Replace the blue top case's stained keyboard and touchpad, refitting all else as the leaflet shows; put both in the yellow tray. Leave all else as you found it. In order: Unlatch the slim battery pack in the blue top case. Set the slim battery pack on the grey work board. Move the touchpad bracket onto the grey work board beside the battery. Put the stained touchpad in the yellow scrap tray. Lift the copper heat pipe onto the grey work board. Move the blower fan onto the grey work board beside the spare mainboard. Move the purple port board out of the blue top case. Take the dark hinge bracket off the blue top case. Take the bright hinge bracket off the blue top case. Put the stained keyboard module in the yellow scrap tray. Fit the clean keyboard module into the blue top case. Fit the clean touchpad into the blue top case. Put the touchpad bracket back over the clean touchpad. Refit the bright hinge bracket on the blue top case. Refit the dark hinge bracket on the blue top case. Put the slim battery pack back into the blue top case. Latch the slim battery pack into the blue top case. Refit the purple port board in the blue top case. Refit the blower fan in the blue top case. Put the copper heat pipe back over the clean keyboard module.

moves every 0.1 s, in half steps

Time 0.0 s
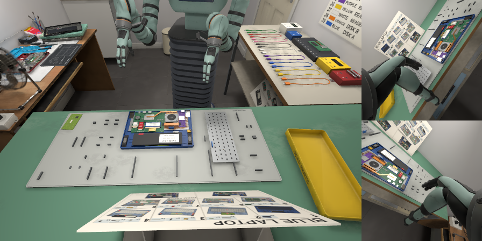C547 R444591422500600500477500403081t513490603i518589604m503590605e456597498 L531607416500600500523500597081t513510603i518411604m503410605e566605491

R501496502 L501498502
B504500502
L501496502 B514499509
B526498517
B538498524
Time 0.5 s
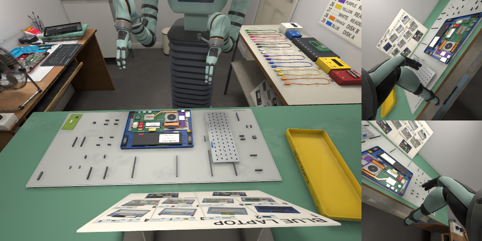C547 R446590413500600499480499402081t513490603i518589604m503590605e455597490 L533606410500600499520501598081t513510603i518411604m503410605e566605486

B548497530
B555497535
B558497537
B558497537
R505494507 B555498535
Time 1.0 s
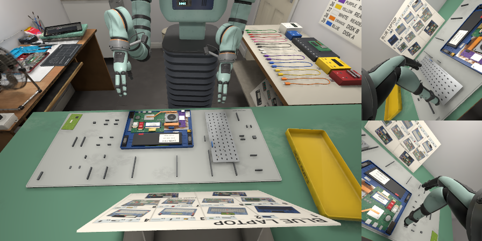C547 R454592376500600500492500400081t513490603i518589604m503590605e454597452 L540607383500600500508500600081t513510603i518411604m503410605e564605463

B549498531
B540498526
B528498518
B515499509
hold
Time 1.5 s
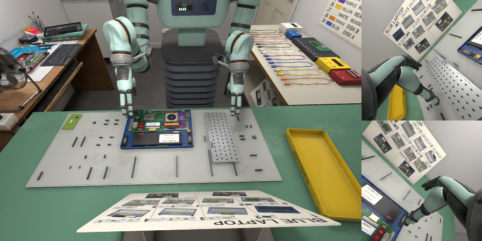C547 R463592352500600500501500400081t513490603i518589604m503590605e457597429 L548607366500600500499500600081t513510603i518411604m503410605e564605449

hold
hold
hold
hold
hold
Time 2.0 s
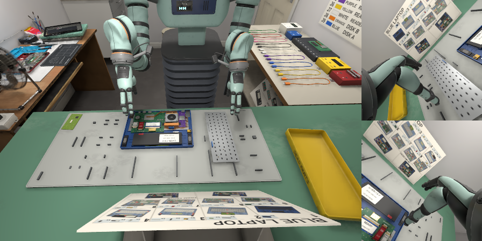C547 R463591353500600500501500400081t513490603i518589604m503590605e456597429 L548607367500600500499500600081t513510603i518411604m503410605e565605448

hold
hold
E501502
E510519
E526547
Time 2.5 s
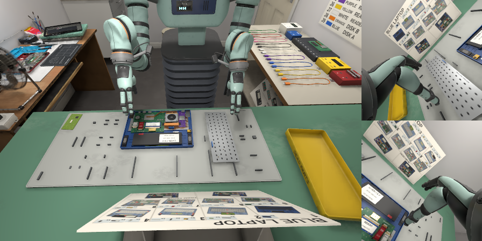C547 R463591353500600500501500400081t513490603i518589604m503590605e456597429 L548607367500600500499500600081t513510603i518411604m503410605e565605448

E541574
E548586
E542576
E527549
hold
